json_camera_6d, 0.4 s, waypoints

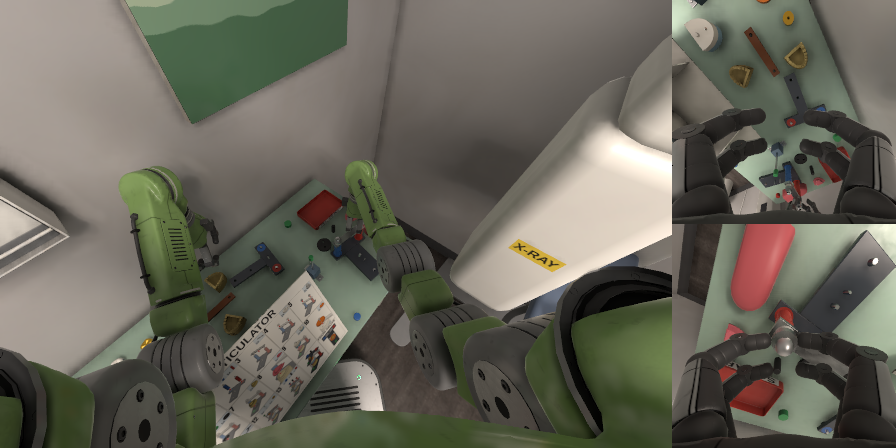R 72 0 910, 0 57 82, -20 81 -55, 24, tips 19 -19 130, 18 20 131, -18 20 130, -18 -20 130. L -339 78 663, 0 56 83, -27 -80 54, 37, tips 18 26 130, 18 -26 131, -18 -26 130, -18 26 130. Base. Head -7 56. Camera 1655, 0 -56 -83
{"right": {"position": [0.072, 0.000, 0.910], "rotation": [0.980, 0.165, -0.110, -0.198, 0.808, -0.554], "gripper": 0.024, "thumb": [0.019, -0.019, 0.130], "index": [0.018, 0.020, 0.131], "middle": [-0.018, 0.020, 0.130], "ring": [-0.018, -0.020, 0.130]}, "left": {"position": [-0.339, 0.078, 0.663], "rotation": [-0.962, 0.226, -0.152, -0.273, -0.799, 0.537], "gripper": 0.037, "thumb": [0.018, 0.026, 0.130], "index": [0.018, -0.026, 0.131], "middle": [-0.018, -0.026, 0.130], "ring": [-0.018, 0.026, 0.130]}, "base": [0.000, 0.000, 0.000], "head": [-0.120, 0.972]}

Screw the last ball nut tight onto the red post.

{"right": {"position": [0.072, -0.001, 0.911], "rotation": [0.955, 0.246, -0.165, -0.296, 0.791, -0.535], "gripper": 0.004, "thumb": [0.019, -0.011, 0.126], "index": [0.018, 0.007, 0.124], "middle": [-0.018, 0.008, 0.124], "ring": [-0.018, -0.007, 0.124]}, "left": {"position": [-0.339, 0.078, 0.662], "rotation": [-0.962, 0.227, -0.152, -0.273, -0.799, 0.537], "gripper": 0.036, "thumb": [0.018, 0.026, 0.129], "index": [0.018, -0.026, 0.130], "middle": [-0.018, -0.025, 0.130], "ring": [-0.018, 0.026, 0.130]}, "base": [0.000, 0.000, 0.000], "head": [-0.119, 0.972]}
